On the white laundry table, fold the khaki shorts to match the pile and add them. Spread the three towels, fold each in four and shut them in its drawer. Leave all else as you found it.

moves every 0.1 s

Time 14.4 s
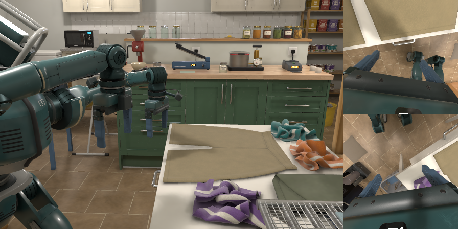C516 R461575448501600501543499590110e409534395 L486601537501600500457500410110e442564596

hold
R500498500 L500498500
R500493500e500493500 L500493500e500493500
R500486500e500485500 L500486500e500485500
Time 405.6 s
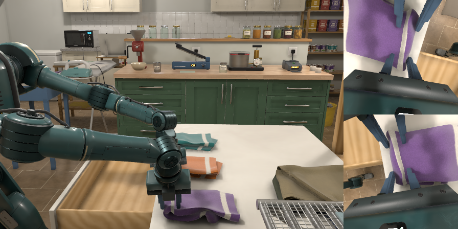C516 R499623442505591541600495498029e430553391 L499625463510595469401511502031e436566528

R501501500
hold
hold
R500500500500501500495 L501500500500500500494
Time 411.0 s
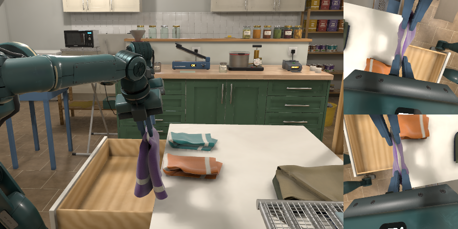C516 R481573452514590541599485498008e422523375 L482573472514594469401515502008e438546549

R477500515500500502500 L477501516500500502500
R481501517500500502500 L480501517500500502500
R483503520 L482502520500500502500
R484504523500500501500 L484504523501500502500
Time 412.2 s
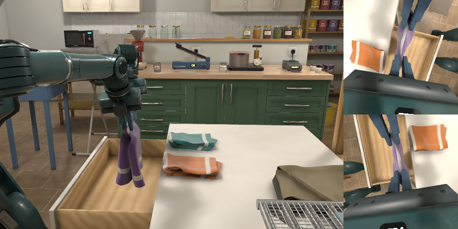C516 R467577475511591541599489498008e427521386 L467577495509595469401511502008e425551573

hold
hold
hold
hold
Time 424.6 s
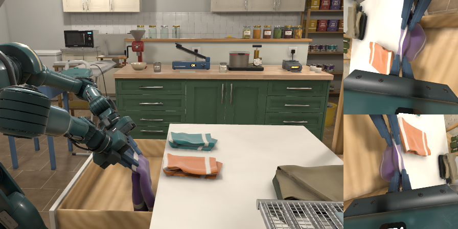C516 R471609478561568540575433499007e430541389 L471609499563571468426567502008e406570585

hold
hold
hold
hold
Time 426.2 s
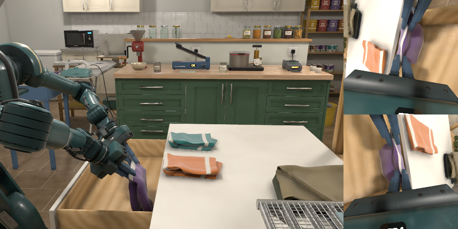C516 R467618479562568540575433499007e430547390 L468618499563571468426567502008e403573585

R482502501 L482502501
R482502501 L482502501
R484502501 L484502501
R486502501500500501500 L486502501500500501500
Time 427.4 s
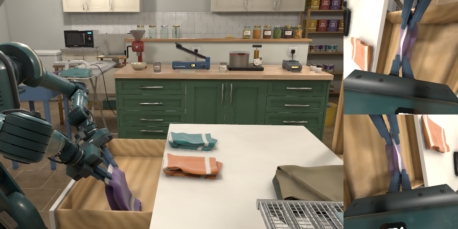C516 R448622480557572539579439499007e429553390 L448622500558575468421562501008e395574590

R486508501500500508500 L487508501501500508500
R486509501500500508500 L487509501500500508500
R487510501500500508500 L486510501500500508500
R486511500500500508500 L486510501500500509500
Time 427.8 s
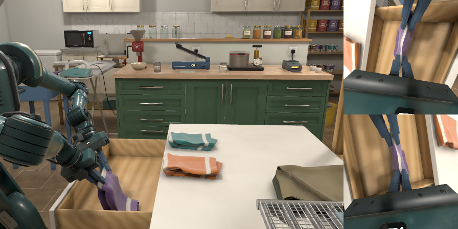C516 R442626480548578540586448499007e429554390 L442626501549581468414552502008e394574590

R486511500500500508500 L487511501500500509500
R487511500501500508500 L488511501500500508500
R493507500e500500501 L492507501
R498502500500500502500 L497502500500500502500
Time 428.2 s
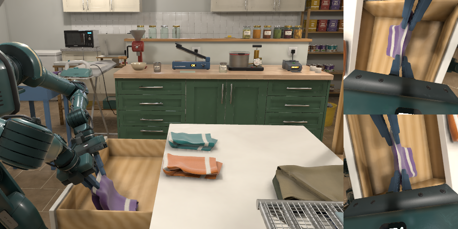C516 R438630480541582540590456498007e429556390 L438629501541585468410544502008e394574590

hold
L500500500
hold
hold
R496507500500500505500 L496507500501500505500
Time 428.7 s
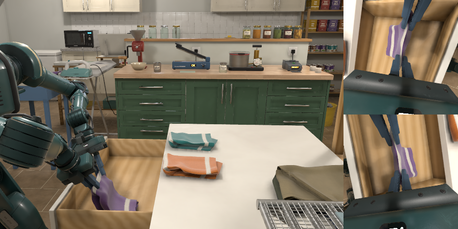C516 R438630480540582540590457498007e429555390 L438630501540586468410543502008e394574590

R491513500500500510500 L491513501501500510500
R489516500500500512500 L489515501500500512500
R489515501500500512500 L490515501500500512500
R490515500500500511500 L490515500500500512500
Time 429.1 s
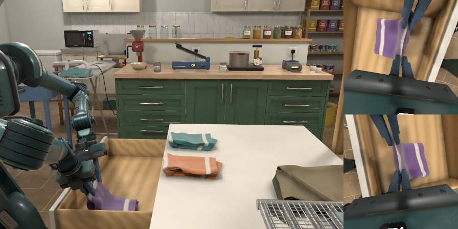C516 R433637481526588540596473498007e429557391 L434637501525592469404527502008e396574589

R489515500500500511500 L489515500500500511500
R489516500500500511500 L489515501500500511500
R489516500500500511500 L489515501500500511500
R489516500500500511500e502500506 L489515501501500510500
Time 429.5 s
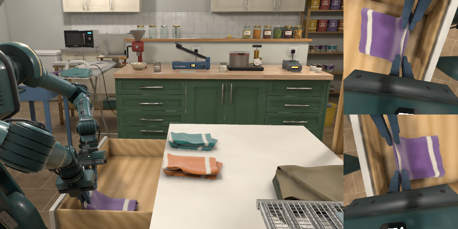C516 R428644481511591541599489498007e429559392 L429644501510594469401511502008e397576587

R490514500500500510500 L489515501501500510500
R494508500500500506500 L494509501e504500498
L498502500500500502500
hold
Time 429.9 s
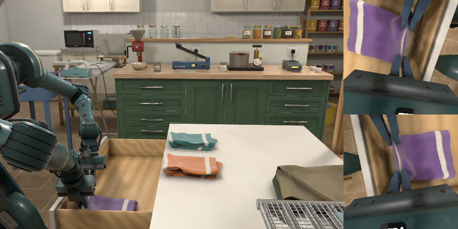C516 R426647481504591541600496498007e429559394 L426647501503595469400504502008e398576586

hold
hold
R500500500500500500505 L501500500500500500504
hold
R500500500500500501504 L500500500500500500504
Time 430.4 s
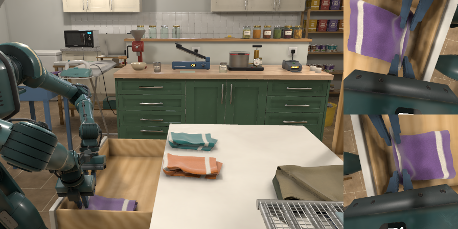C516 R426647481505591541600496498012e429559394 L427647501503595469400504502012e398576586

hold
R500500500500500500508 L500500500500500500508
hold
R500499500 L500499500
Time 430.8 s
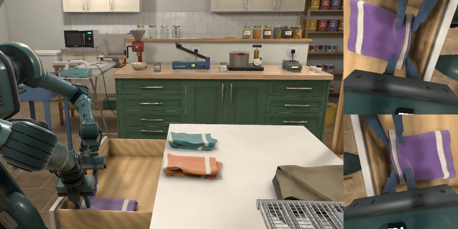C516 R426647481504591541600496498024e429559394 L427647501503595469400504502024e398576586

R500497500 L500497500
R500494500500500500504 L500493500500500500504
R500490500 L501489500
R501486500 L501487500
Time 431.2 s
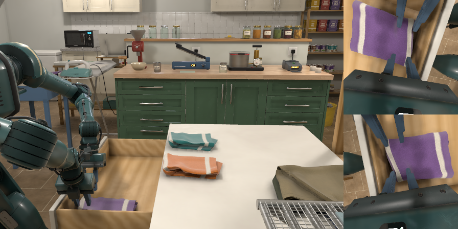C516 R426645481504591541600497498028e430557393 L427645501503595469400504502028e398575587

R502483500499500499500 L501484500
R504481499499500499503 L503482500500500499503
R504479499500500499500 L505479500500500498500
R506477500500500498500 L505476500
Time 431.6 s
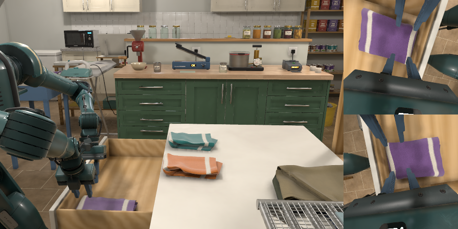C516 R428636480505591540600495498031e430552392 L428636502505595469400505502031e399573588

R506475500e502480498 L506474500500500499500
R507475500500500498505e502477497 L508475500500500498505
R509475500500500497500 L510476499500500497500
R512475499500500496504 L511475499500500496504
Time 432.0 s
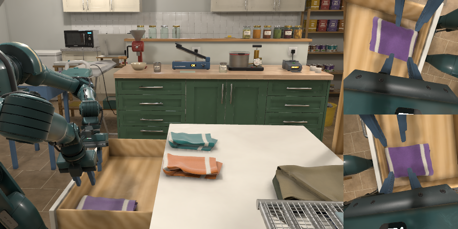C516 R431624480509591540600491498036e431543391 L431624501508595469400509502036e401569589

R514475499500500496500 L513475499500500496500
R516474500500500496504 L516474499500500496504
R518474500500500495500 L518474498500500496500
R517476499500500496500 L517476499500500496500
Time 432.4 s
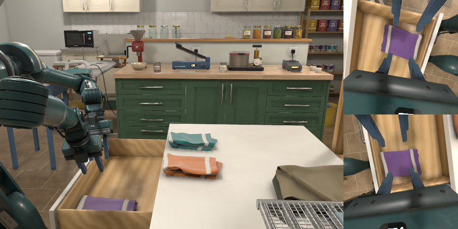C516 R437614480514590540599486498044e430535389 L437614501513594469401514502044e404565588

R510486499500500498500 L511486499
R504496500 L504496500500500499500
hold
R500500500
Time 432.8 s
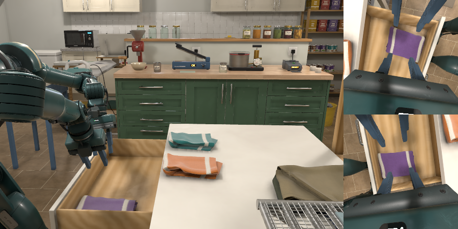C516 R440609480517590541598483498044e430533388 L441609501516594469402517502044e406564588

hold
hold
hold
R500501500 L499501500
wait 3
B500501500
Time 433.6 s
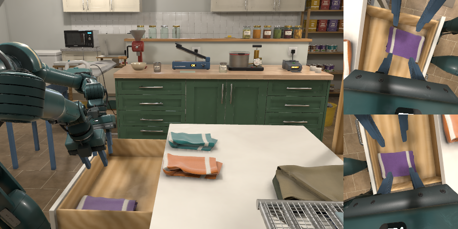C516 R440609480517590541598483498044e430533388 L441609501516594469402517502044e405564588

B499505500
B499510500
B499515500
B499520500
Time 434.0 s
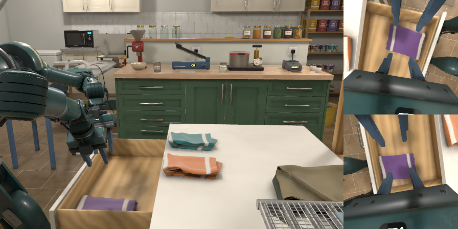C516 R440609485517590541598483498044e430533392 L440609506516594469402517502044e405564592

B498524501
B498527501
B498530500
B498532500
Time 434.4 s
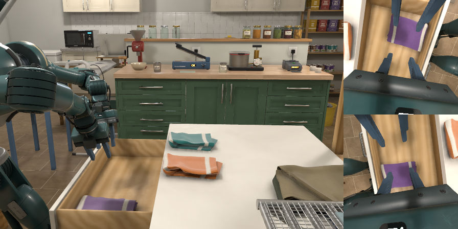C516 R440609496517590541598483498044e430533404 L440609517516594469402517502044e405564604

B497534501
B497535501
B497536500
B497536500
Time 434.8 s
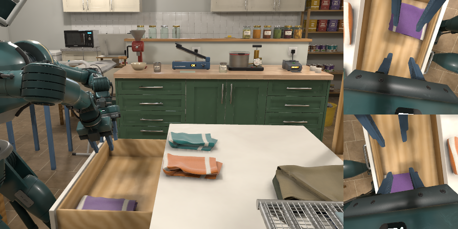C516 R440609514516590541598483498044e429533420 L440609535516594469402517501044e404564620

B497536501
B497534501
B498532501
B498529500
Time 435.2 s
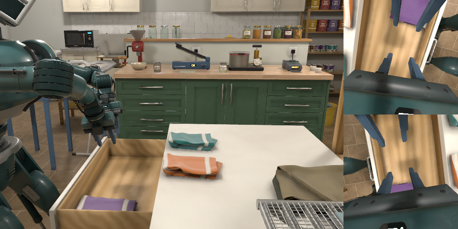C516 R439609527516590541598483499044e429533435 L439609548516594469402517501044e404564635

B498526500
B498522500
B499517501
B499513500
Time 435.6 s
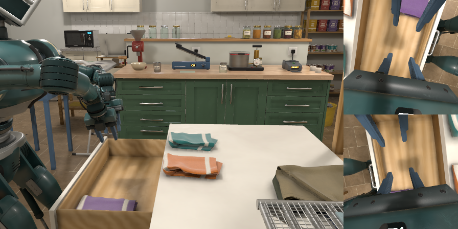C516 R439609537516590540598483499044e429533445 L439609558516594469402517501044e403564645

B499509500
hold
hold
R500500499
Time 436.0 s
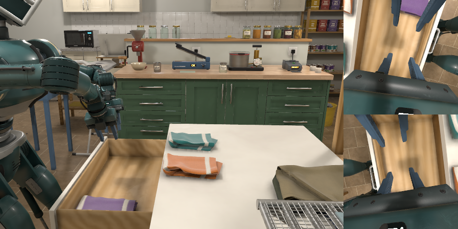C516 R439609539516590541598483499044e429533448 L439609560516594469402517501044e403564647

hold
hold
hold
hold
R513500492500500499500 L513500492500500499500
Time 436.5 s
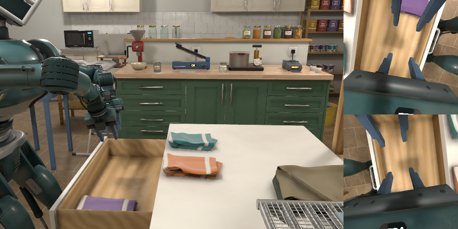C516 R439609539516590541598483499044e429533447 L439609561516594469402517501044e403564647

R525500484500500497500 L526500484500500497500
R530500480500500497500 L530500480500500496500
R530500480500500497500 L529500480500500496503
R529499481500500496500 L529499481500500496500
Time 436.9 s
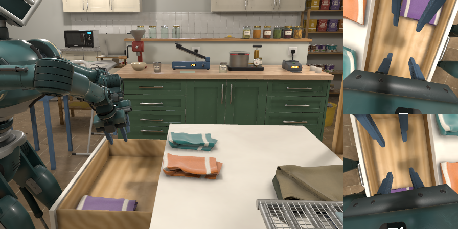C516 R451609532520589541598478499044e426533441 L451609553520593469402522501047e412567639

R529500481500500496503e495497490 L530499481500500496500
R530500481500500497500 L530500481500500496500
R530499481500500497500 L530499481500500496500
R529500481500501496500 L530499481500500496500
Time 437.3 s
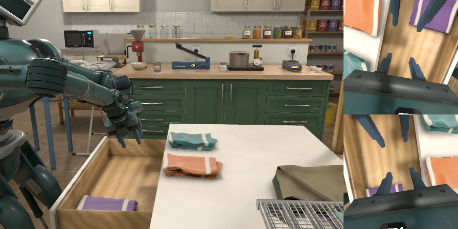C516 R464609523525588541596473499047e424532437 L464609544525592469404527501047e419569629

R530500482500501496500 L530499481499500497500
R530499482500500497500 L530499481499500496500
R529499481500500497500 L530499481500500496500
R529500481500500496500 L529500481500500496500
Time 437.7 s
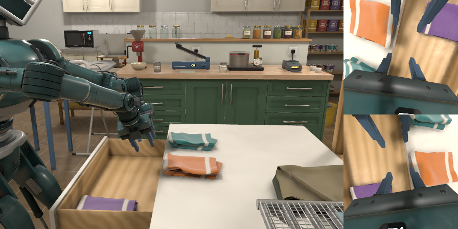C516 R477609515530586541595468498047e423535434 L478609536530590469405532501047e426569618

R529500481500500496503 L529499481500500496503
R529499481500500497500 L530500481500500496500
R527499483500500497500 L528499482500500496500
R517500489 L516499489
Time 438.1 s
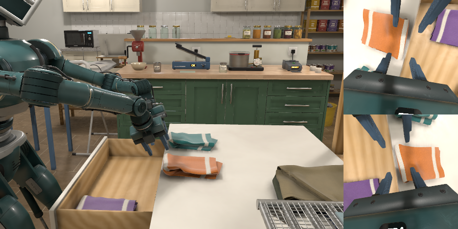C516 R490609506534585541593464498050e422538433 L491609527534589469407537502050e430568607

L505500497
hold
hold
hold
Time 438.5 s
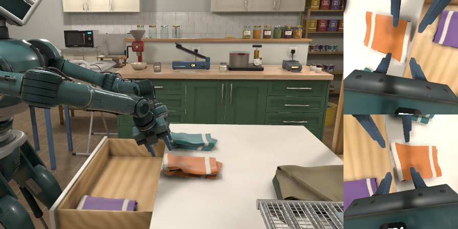C516 R491608506534585541593463498050e422538433 L492609526535588469407537502050e431568606

hold
R503508500499500503497 L501509500500499503497
R505516500500499506500 L502518499500498507500
R505518500500498508500 L503520498500498508500
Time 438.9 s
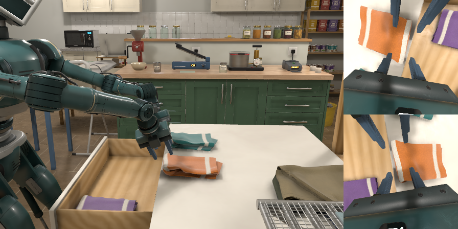C516 R492612506530586540595467499047e424541435 L492613526531590469405532500047e431569604

R504515499500498507500 L503517499500498507500
R503512500500498504500 L502514500
R504511500 L503513500
R504511500 L503511500500500500500
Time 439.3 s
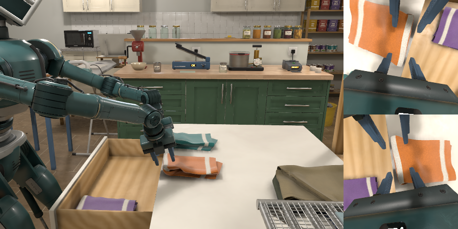C516 R494618505523588541597474502047e425546439 L494619526526592470404526499047e431571600

R504510500 L503510500
R503510500 L503510500e501500498
R502509500e502503504 L502509500
R501507500 L502506500
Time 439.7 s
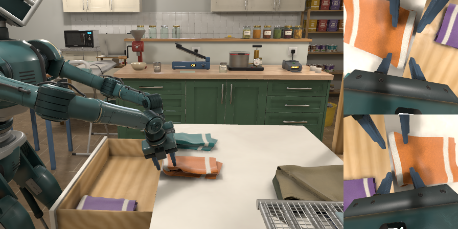C516 R495623505523588541597474502047e426549441 L495624526525592470403526499047e431571599

R501505500 L502505500
R501503500
hold
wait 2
R500500500500500500494 L500500500500500500494
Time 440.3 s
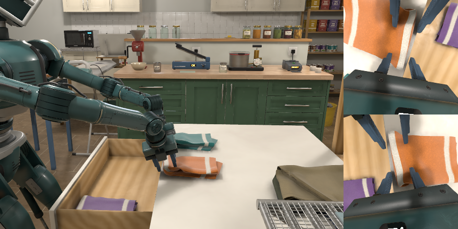C516 R496624505523588541597474502047e426549442 L495625526525592470404526499047e431572598

hold
hold
hold
R500501500500500500494 L501500500500500500494
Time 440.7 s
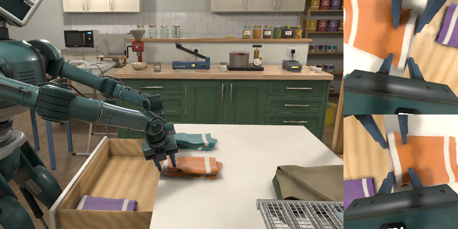C516 R496624505523588541596474502041e426549442 L495625526525592470404526499041e431572598

hold
hold
R500500500
R501500500500500501494 L500500500500500500494
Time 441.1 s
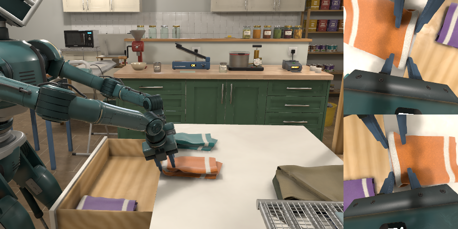C516 R496624505523588541596474502031e426549442 L496625526525592470404526499031e431572598

hold
hold
hold
R500501500500500500493 L501500500500500500494
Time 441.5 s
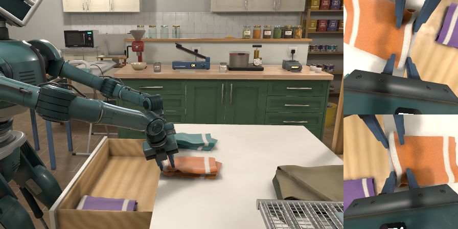C516 R496624505523588541597474502025e426549442 L496625526525592470404526499025e431572598

hold
hold
hold
R501501499500500500494 L500501500500500500494
hold
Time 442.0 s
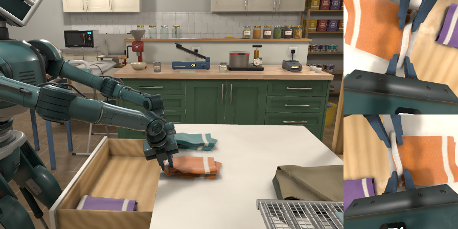C516 R496624505523588541597474502018e426550442 L496625526526592469404526499018e431572598

L501501500
R500501500
R500501500500500500494 L500500500500500501494
L500500500
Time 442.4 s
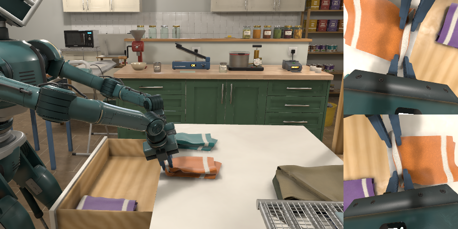C516 R496624505523588541597474501014e426550442 L496625526525592469403526499014e431572598

hold
hold
R501501499500500500493 L501500500500500500494
hold
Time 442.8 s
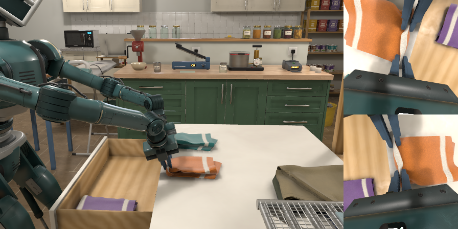C516 R497624505523588542596474502007e426550442 L496625526525592469403526499009e431571598

hold
hold
L500502500500500500495
R501501499 L501502500500500500495
hold
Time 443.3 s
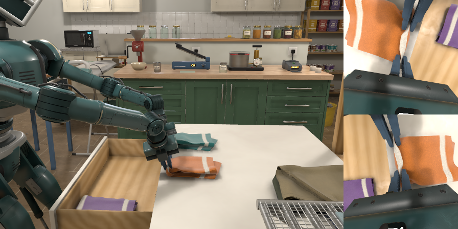C516 R497624505523588542597474501007e426550442 L496625526525592469404526499007e431572598

R501501500
L500502501
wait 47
R500496500499500502500 L499496501501500502500
R499491501499500503500 L499489501501500503500
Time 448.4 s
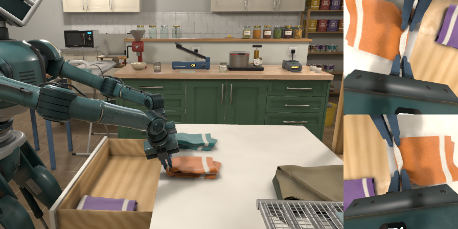C516 R497623505522588541597475502007e427549443 L496624526524592469403525499007e431571598

R499489502500500503500 L500488502500500504500
R499490503500500503500 L499489503500500504500
R498493505500502503500 L498492505500501503500
R497495507500503503500 L498495508500502502500
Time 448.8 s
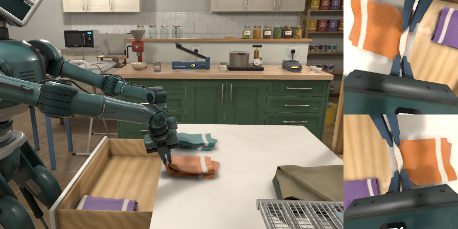C516 R496619507518589541598480500007e427547444 L496619528519593469402520500007e432569598

R494497510500503502500 L497496511500503502500
R492498513500503502500 L495497514500503502500
R492498514500503502500 L494498515500503503500
R491498514499503502500 L493499514500503503500
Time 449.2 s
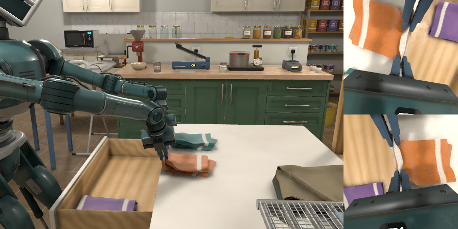C516 R493618513517590540598483495007e428546445 L493618533514594468401517504007e432569602

R490500513499503502500 L493499514501503502500
R490501513500502501500 L492500513
R489501512500502500500 L491501513500502500500
R488500513500502500500 L489501513500503500500
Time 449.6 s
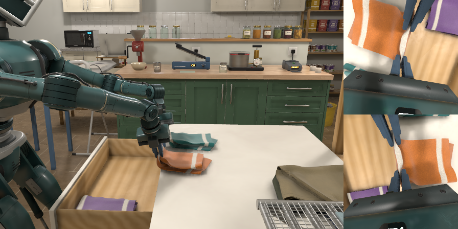C516 R488618518517590539598484492007e429544447 L490618539513594468402516507007e430569609

R487500512500502500500 L489501513500503500500
R487501511500503500500 L488501512500502500500
R487502510 L487501510500502501500
R486502508500502500500 L488501509500502501500
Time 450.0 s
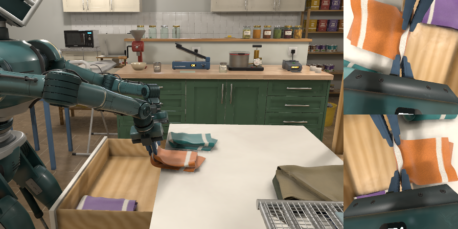C516 R482618524519590539598484489007e429541447 L484618544512594468402516511007e426570616

R486502506 L488502506
R487503504500500500500e501492500 L487503505500500500500
R487504504500499500500e500494501 L486504505
R487505504500498499500 L486505505500499499500
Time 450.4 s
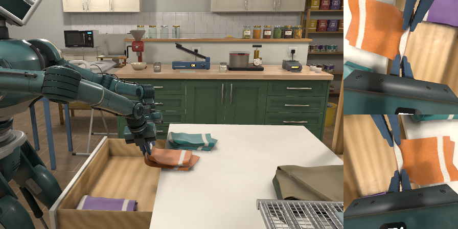C516 R477619526519590539598484488007e429539448 L479620546512594468402516511007e423571620

R486507503 L486507504
R487507503 L485507504500499500500
R486508502499499500500 L485507503
R486508501 L485508502500499500500
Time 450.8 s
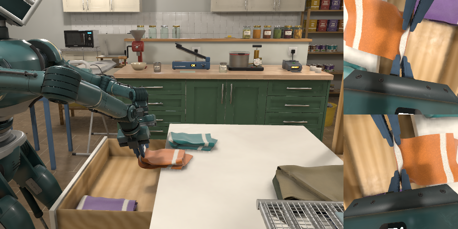C516 R470623528519590539598483491007e429539447 L472623548514594468402517509007e420573625

R492505500 L491505502
R498502500500500500500
L500500500
hold
R500501499 L500500500
